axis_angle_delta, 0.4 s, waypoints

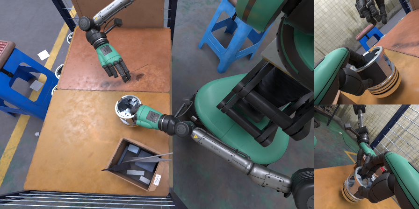R 429 -464 543, 8 50 -86, 15 85 51, 27, tips 15 26 124, 24 68 125, 6 68 125, -10 40 66, -21 39 60. L 483 -323 473, 19 -45 -87, -33 81 -48, 9, tips 12 -34 124, 23 -58 124, 5 -58 126, -10 -41 57, -22 -41 51. Camera 565 -121 1092, -25 -28 -93, -72 69 -1

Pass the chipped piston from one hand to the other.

right position: 0.2 1.5 0.0; rotation: -0.87 -0.49 0.00 0.1; gripper: 2.7; thumb: 0.0 0.0 0.0; index: 0.0 0.0 0.0; middle: 0.0 0.0 0.0; ring: 0.0 0.0 0.0; little: 0.0 0.0 0.0
left position: -1.1 3.8 1.2; rotation: -0.07 0.01 -1.00 16.4; gripper: 0.0; thumb: 0.9 -2.8 -1.2; index: -0.2 0.9 -0.3; middle: 0.0 1.5 -0.9; ring: 0.0 -0.2 -0.1; little: 0.0 -0.1 -0.1
